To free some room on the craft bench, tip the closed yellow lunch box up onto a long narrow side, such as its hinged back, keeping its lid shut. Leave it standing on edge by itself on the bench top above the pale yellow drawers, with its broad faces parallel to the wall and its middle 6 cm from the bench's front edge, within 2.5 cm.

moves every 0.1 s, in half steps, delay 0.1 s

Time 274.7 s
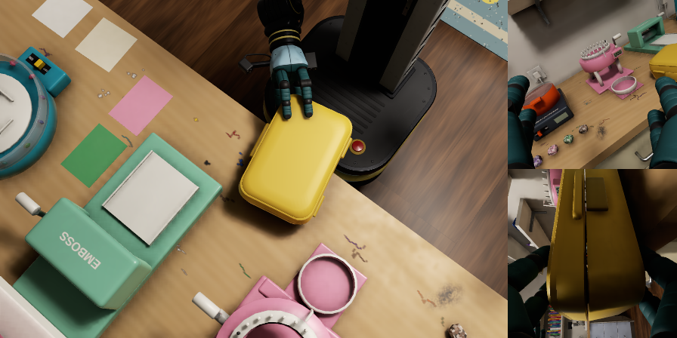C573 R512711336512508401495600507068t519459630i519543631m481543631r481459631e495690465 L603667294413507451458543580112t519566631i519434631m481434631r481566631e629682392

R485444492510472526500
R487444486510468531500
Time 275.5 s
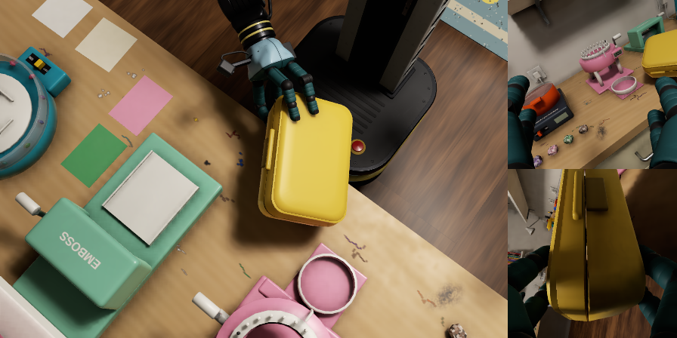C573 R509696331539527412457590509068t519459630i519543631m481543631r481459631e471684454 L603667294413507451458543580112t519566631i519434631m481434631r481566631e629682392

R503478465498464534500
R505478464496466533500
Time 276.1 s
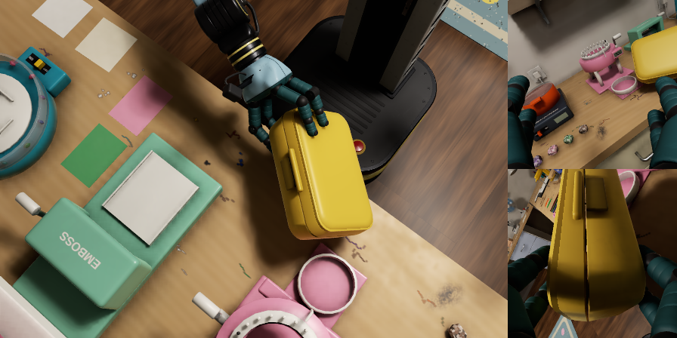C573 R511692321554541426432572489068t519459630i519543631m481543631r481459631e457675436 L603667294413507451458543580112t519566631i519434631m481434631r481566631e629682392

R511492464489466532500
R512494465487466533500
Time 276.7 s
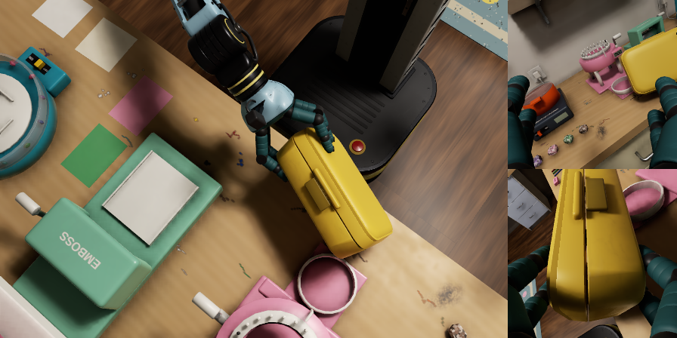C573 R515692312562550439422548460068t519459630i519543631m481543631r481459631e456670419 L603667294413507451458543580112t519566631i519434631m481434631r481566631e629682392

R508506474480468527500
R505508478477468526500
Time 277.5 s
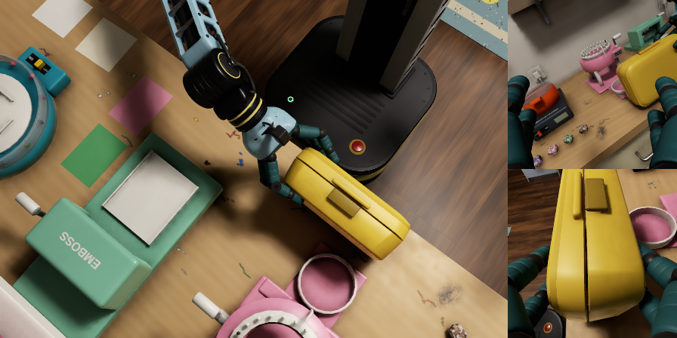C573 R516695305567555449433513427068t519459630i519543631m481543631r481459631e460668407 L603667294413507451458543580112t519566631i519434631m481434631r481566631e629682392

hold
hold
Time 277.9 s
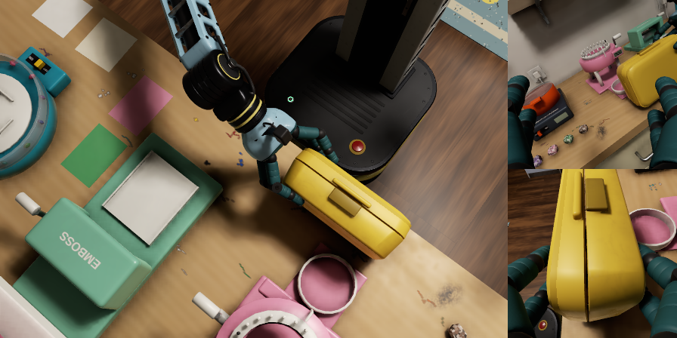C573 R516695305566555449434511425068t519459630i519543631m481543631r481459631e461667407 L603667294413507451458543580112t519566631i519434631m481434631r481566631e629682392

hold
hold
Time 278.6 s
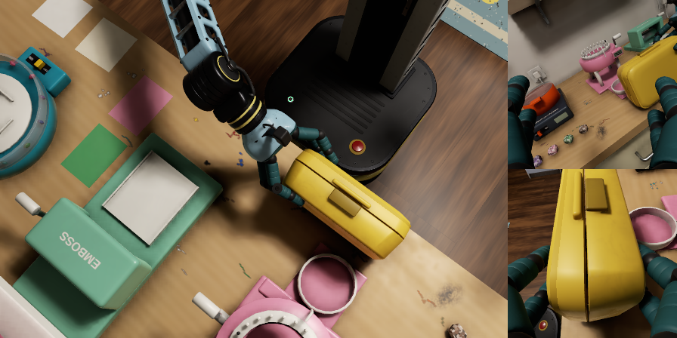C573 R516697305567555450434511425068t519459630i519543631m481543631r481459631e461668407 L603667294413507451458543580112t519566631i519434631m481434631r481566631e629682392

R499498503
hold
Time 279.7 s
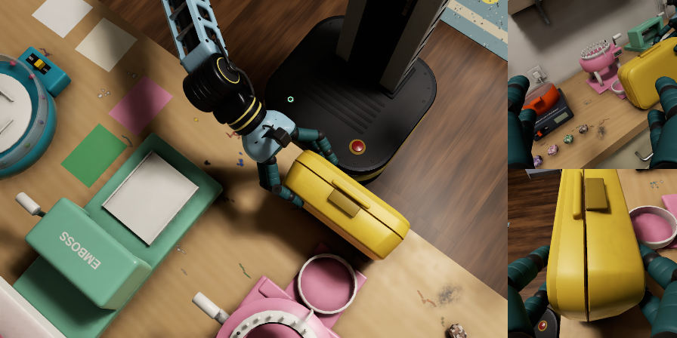C573 R516697305567554450435511425071t519457630i519545631m481545631r481457631e461668407 L603667294413507451458543580112t519566631i519434631m481434631r481566631e629682392

Rt500493500i500506500m500506500r500494500
hold
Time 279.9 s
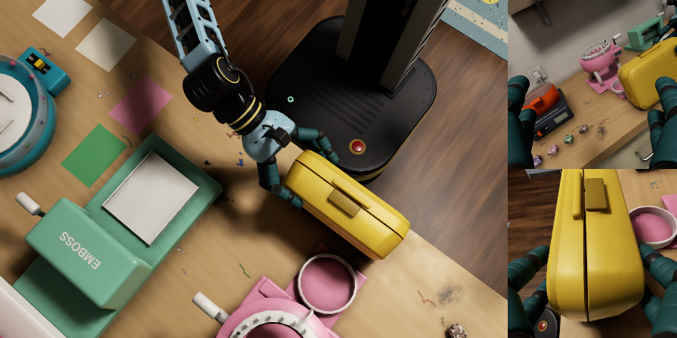C573 R516697305567554449435511425075t519455631i519547631m481547631r481455631e461668407 L603667294413507451458543580112t519566631i519434631m481434631r481566631e629682392

Ri500501500m500501500
Ri500500499m500500499r500498500
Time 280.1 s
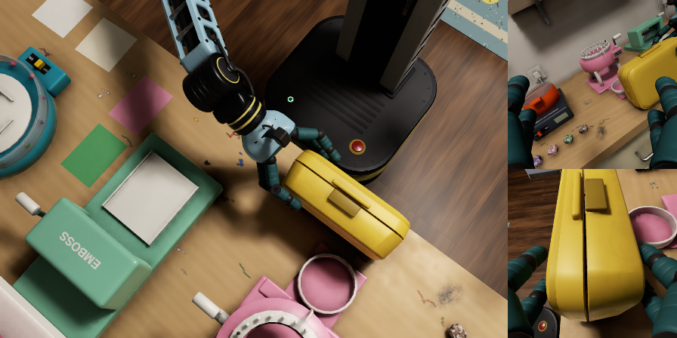C573 R516697305567554449435511425083t519451631i519550631m481550631r481452631e461668407 L603667294413507451458543580112t519566631i519434631m481434631r481566631e629682392

R498496505t500488501i500511500m500511500r500487500
R494492510i500512500m500512500
R482484518
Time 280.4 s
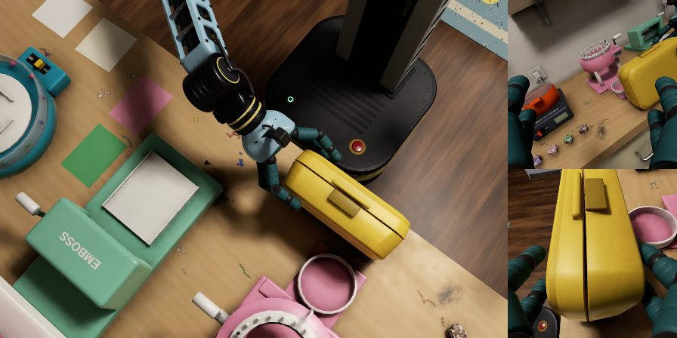C573 R516697305567554449435511425089t519447631i519552631m481552631r481448632e461668407 L603667294413507451458543580112t519566631i519434631m481434631r481566631e629682392

R470474525
R455460537
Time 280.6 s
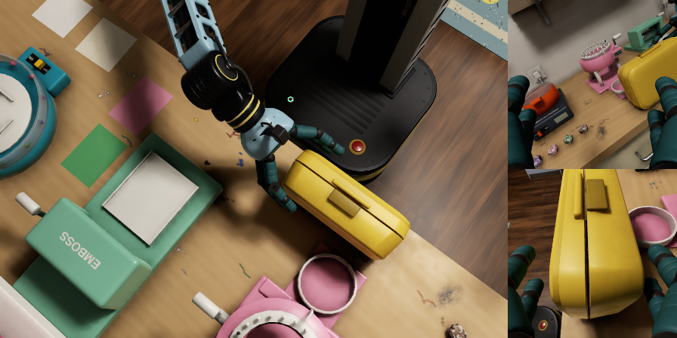C573 R515696306567554449435511425105t519439631i519560631m481560631r481440631e460668408 L603667294413507451458543580112t519566631i519434631m481434631r481566631e629682392

R447444547
R445432557
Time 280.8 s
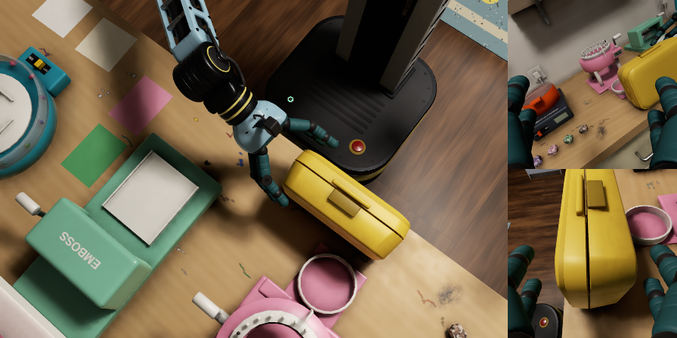C573 R511693308567554449434511425107t519439631i519561631m481561631r481439631e458667411 L603667294413507451458543580112t519566631i519434631m481434631r481566631e629682392

R448424562
R461424563
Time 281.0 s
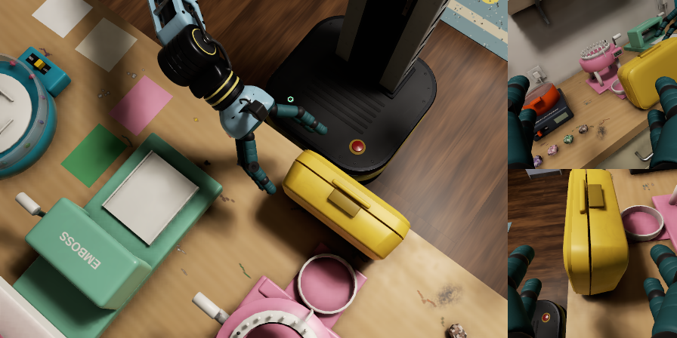C573 R506688313567554449434511426107t519439632i519562631m481561631r481439631e454665415 L603667294413507451458543580112t519566631i519434631m481434631r481566631e629682392

R476428560
R491442551
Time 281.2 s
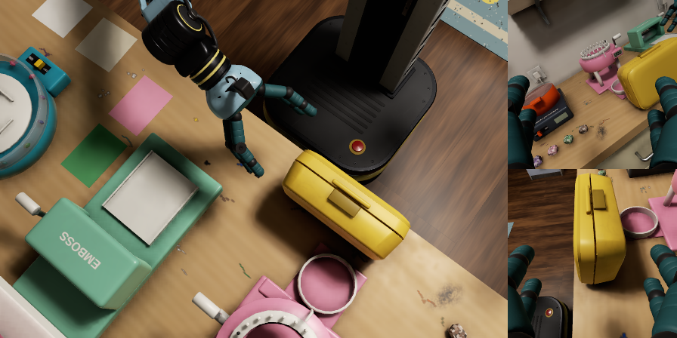C573 R502681318566554449434511426107t519439632i519562631m481561631r481439631e450662420 L603667294413507451458543580112t519566631i519434631m481434631r481566631e629682392

R499458536
R504476522
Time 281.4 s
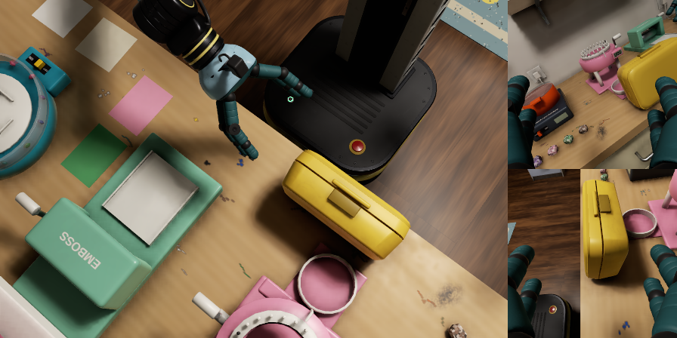C573 R501676323566554449434511426107t519439632i519562631m481561631r481439631e448660424 L603667294413507451458543580112t519566631i519434631m481434631r481566631e629682392

hold
hold
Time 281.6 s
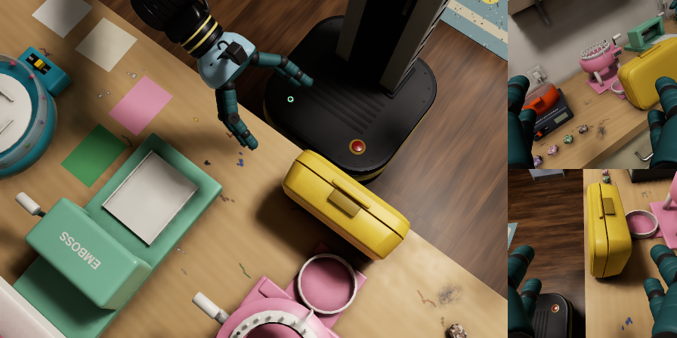C573 R501673325567554449434511425107t519439632i519562631m481561631r481439631e447659426 L603667294413507451458543580112t519566631i519434631m481434631r481566631e629682392

hold
hold
hold
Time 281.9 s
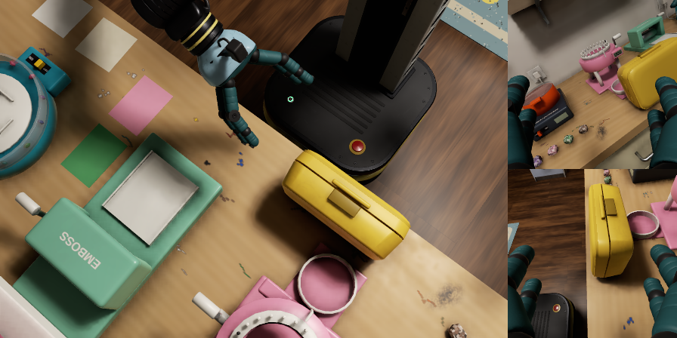C573 R501673325567554449435511425107t519439632i519562631m481561631r481439631e447659426 L603667294413507451458543580112t519566631i519434631m481434631r481566631e629682392

hold
R502498504
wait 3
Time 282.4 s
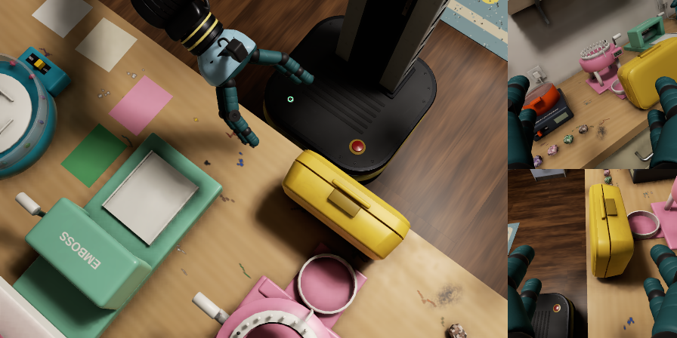C573 R501673325567554449435511425107t519439632i519562631m481561631r481439631e447659426 L603667294413507451458543580112t519566631i519434631m481434631r481566631e629682392

R499498503
hold
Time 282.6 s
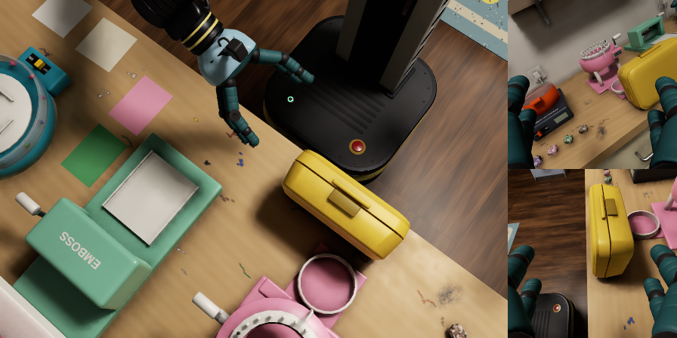C573 R501673325567554449435511425107t519439632i519562631m481561631r481439631e447659426 L603667294413507451458543580112t519566631i519434631m481434631r481566631e629682392

hold
hold
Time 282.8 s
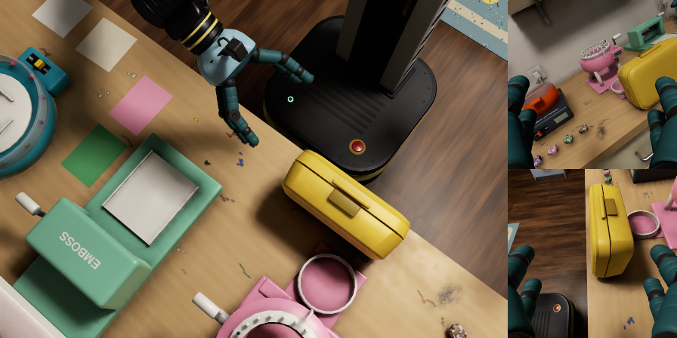C573 R501673325567554449435511425107t519439632i519562631m481561631r481439631e447659426 L603667294413507451458543580112t519566631i519434631m481434631r481566631e629682392

hold
hold
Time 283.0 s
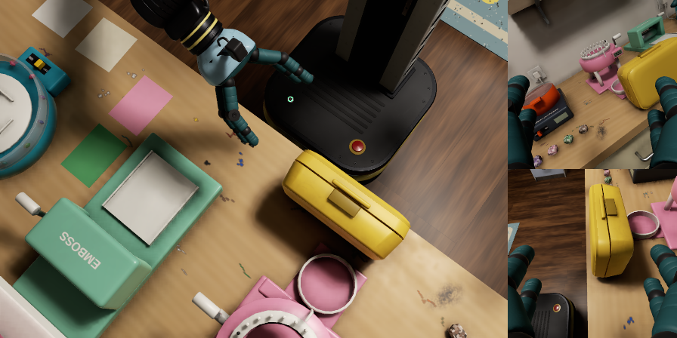C573 R501673325567554449435511425107t519439632i519562631m481561631r481439631e447659426 L603667294413507451458543580112t519566631i519434631m481434631r481566631e629682392

done
